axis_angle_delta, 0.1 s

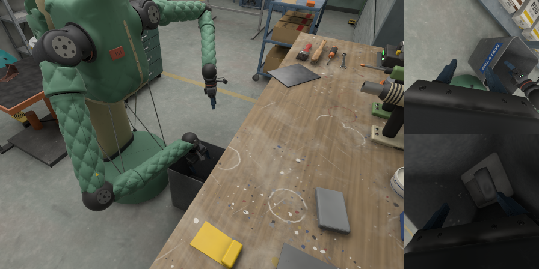R 512 52 360, 25 17 -95, -24 -94 -23, 110. L 431 358 554, 26 -14 -95, 35 -91 23, 66. Camera 916 -713 1432, -34 64 -69, 88 48 1

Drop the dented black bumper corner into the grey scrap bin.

right position: -0.1 0.0 0.5
